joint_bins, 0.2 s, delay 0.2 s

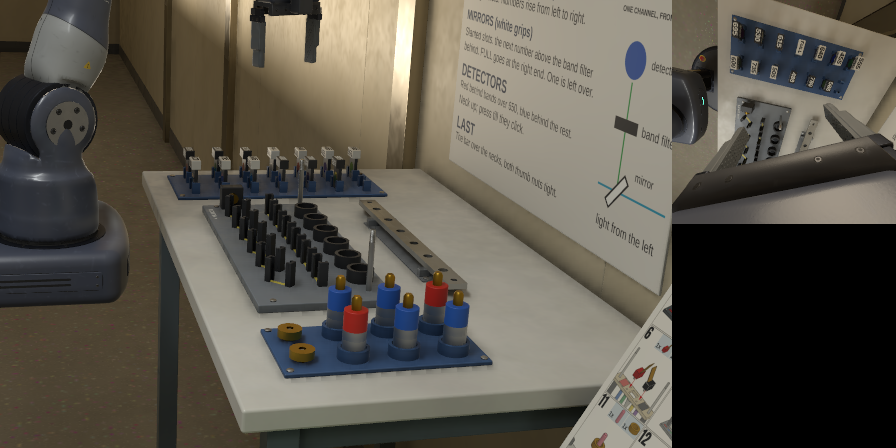R joints -28 23 73 0 84 88, 454 208 250, 1 0 -100, 86 51 0, 110. Torso joints 484. Base. Camera 37 -1519 505, 28 91 -29, 96 -27 6

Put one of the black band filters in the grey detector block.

126 143 114 128 125 168 255 128 128 128 128
